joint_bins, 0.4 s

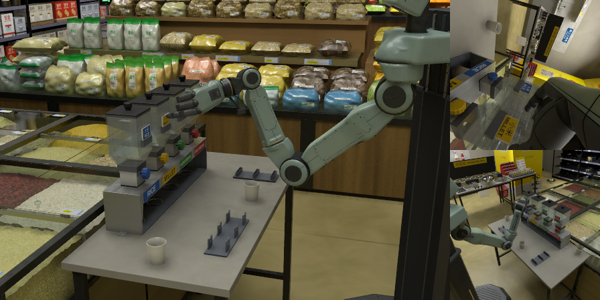R joints 36 41 115 39 -88 -93, 701 -289 1060, 78 -52 -34, 55 83 0, 46, tips 20 11 148, 19 101 150, 8 52 89, -13 48 79. Torso joints 424. Base. Camera 1031 1436 1512, -26 -91 -32, -96 28 -1

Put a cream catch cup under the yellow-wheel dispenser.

128 128 128 128 128 128 246 128 110 127 136 146 127 128 184 176 128 128 128 128 128 128 128
